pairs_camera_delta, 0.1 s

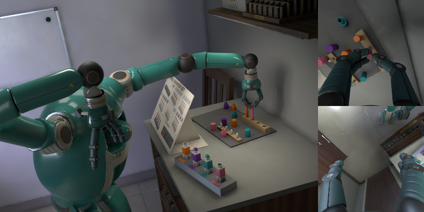R -151 130 1045, 15 92 37, 37 -40 84, 126, tips 0 -75 146, 12 74 147, -12 74 147. L 464 -8 1766, 18 85 49, 96 -4 -28, 5, tips 0 11 146, 12 -11 146, -12 -11 146. Base. Camera 832, -14 -92 -37

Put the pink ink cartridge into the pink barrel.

L: position x=-1 y=-7 z=-3 grip=-5 thumb thumb_x=+0 thumb_y=-6 thumb_z=-2 index index_x=+0 index_y=+3 index_z=-1 middle middle_x=+0 middle_y=+5 middle_z=-2 | base forward=+0 left=+0 turn_left=+0.0
